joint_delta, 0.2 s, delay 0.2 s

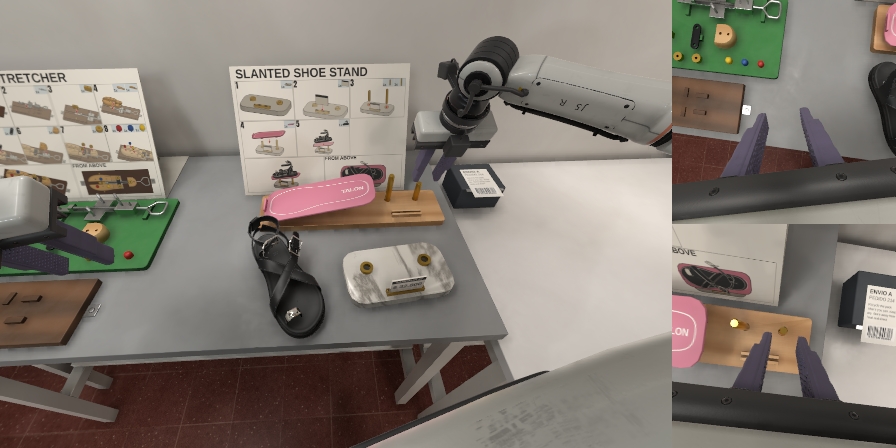R joints 87 62 -86 98 -106 80 53, 549 -369 111, 32 -9 -94, -27 -96 0, 34. L joints 70 54 -52 125 72 -105 -120, 458 240 179, 38 0 -93, 0 -100 0, 45. Torso joints 385. Head -18 48. Camera 145 -24 492, 64 -21 -74, -31 -95 0

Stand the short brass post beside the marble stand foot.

R490488470476489459500500
